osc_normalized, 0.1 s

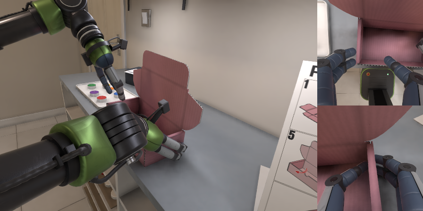R 552 -61 22, 80 -6 -60, -7 -100 1, 4, tips 0 -9 143, 12 12 145, -12 12 145. L 488 139 119, 34 -2 -94, -6 -100 0, 53, tips 0 36 146, 12 -34 146, -12 -35 147. Base. Camera 277 -332 313, 56 71 -42, 80 -60 5

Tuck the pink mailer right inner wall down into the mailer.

[0.005, -0.002, 0.016, 0.000, 0.000, 0.000, 1.00, 0.000, 0.000, 0.000, 0.000, 0.006, 0.004, 0.000, 0.010, 0.003, 0.000, 0.000, 0.000, 0.000, 0.000, 0.000, 0.16, 0.000, 0.000, 0.000, 0.000, 0.000, 0.000, 0.000, 0.000, 0.000, 0.000, 0.000, 0.000]
